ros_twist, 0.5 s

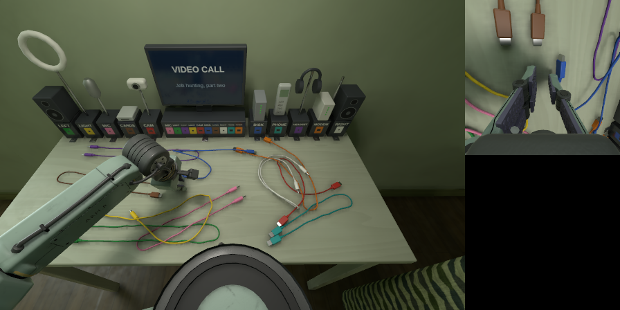R 577 171 26, 32 -3 -95, 94 -10 33, 18. Base. Head 0 50. Camera 233 0 572, 65 0 -76, 0 -100 0

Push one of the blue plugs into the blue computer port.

twist: {linear: {x: 0.032, y: -0.003, z: -0.002}, angular: {x: 0.00, y: 0.00, z: 0.00}}
gripper: {position: 0.018}
cmd_vel: {linear: {x: 0.000, y: 0.000}, angular: {z: 0.000}}
head: {pan: 0.00, tilt: 0.00}
